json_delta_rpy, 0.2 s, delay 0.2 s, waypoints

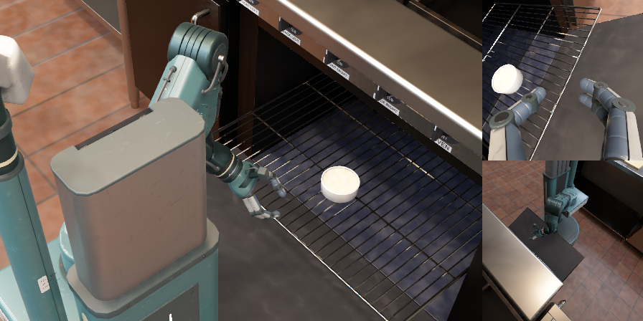R 47 -417 570, -57 -49 -66, -46 85 -24, 39, tips 0 -27 122, 10 26 123, -10 26 123. Camera -682 328 1807, 51 -45 -73, -64 -77 2

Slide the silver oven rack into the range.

{"arm": {"position": {"x": -0.1, "y": 0.0, "z": -60.0}, "thumb": {"thumb_x": 0.0, "thumb_y": 1.2, "thumb_z": -0.5}, "index": {"index_x": 0.0, "index_y": 0.4, "index_z": 0.1}, "middle": {"middle_x": 0.0, "middle_y": 0.4, "middle_z": 0.1}}}
